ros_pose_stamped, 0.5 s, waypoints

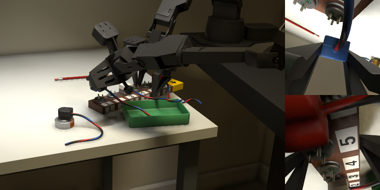R 411 -184 15, 27 14 -95, -50 87 -1, 60. L 557 -110 74, 40 -74 -54, 83 55 -14, 27. Camera 698 930 451, -23 -90 -36, -97 23 3
right_pose: {position: {x: 0.4108, y: -0.1842, z: 0.0153}, orientation: {x: -0.254, y: 0.954, z: 0.034, w: 0.153}}
right_gripper: {position: 0.0598}
left_pose: {position: {x: 0.5568, y: -0.1104, z: 0.0741}, orientation: {x: 0.386, y: 0.787, z: -0.280, w: 0.392}}
left_gripper: {position: 0.0275}

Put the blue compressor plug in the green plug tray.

right_pose: {position: {x: 0.4107, y: -0.1852, z: 0.0147}, orientation: {x: -0.256, y: 0.953, z: 0.037, w: 0.158}}
right_gripper: {position: 0.0660}
left_pose: {position: {x: 0.5477, y: -0.1007, z: 0.0798}, orientation: {x: 0.410, y: 0.795, z: -0.265, w: 0.360}}
left_gripper: {position: 0.0230}
